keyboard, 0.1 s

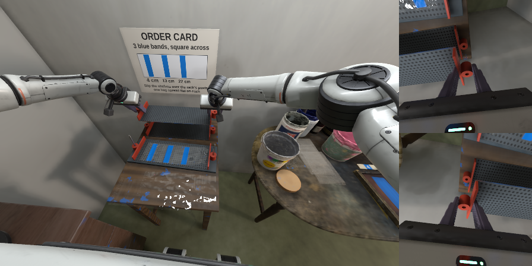R 75 436 539, 5 85 53, -100 0 8, 36. L -318 436 572, 4 85 53, -100 0 8, 36. Base. Head 6 47. Camera 588, 0 73 68, 100 0 0

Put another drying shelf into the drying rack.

R> a2 r6 s19 x10 L> a2 r6 s18 x10
